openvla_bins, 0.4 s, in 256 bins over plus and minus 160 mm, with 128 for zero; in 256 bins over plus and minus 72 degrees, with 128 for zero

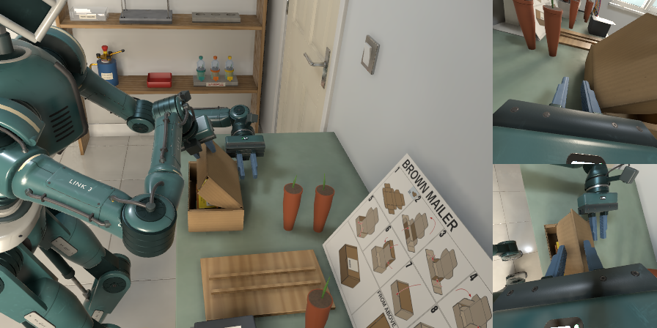R -108 -34 1134, 27 37 89, 93 -35 -13, 33. L 6 27 1227, 12 81 -58, -99 4 -14, 24. Base. Camera 1609, 5 -83 -55

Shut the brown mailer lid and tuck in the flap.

117 137 133 130 136 116 77 128 128 128 128 128 128 56 128 128 128
